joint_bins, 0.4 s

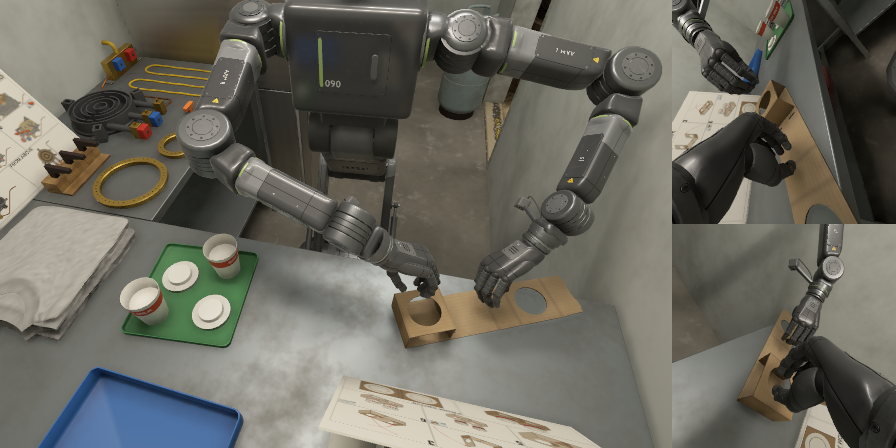R joints 79 5 -95 73 109 -43 -57, 435 174 102, 14 17 -97, -34 93 12, 16, tips 15 30 124, 21 60 125, 4 63 125, -13 63 122, -28 65 109. L joints 55 84 -86 106 -61 24 95, 396 355 42, 35 4 -94, -32 94 -9, 15, tips 15 -31 124, 21 -62 125, 4 -62 125, -12 -63 122, -28 -65 109. Torso joints 340. Base. Camera 851 85 763, -64 -10 -76, -15 99 0

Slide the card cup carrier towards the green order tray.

136 131 108 147 103 160 150 29 128 124 131 128 134 130 128 130 129 128 128 128 128 128 128 122 136 132 122 156 132 97 42 128 128 128 128 128 128 128 128 128 128 128 128 128 128 128 128 128 128 128
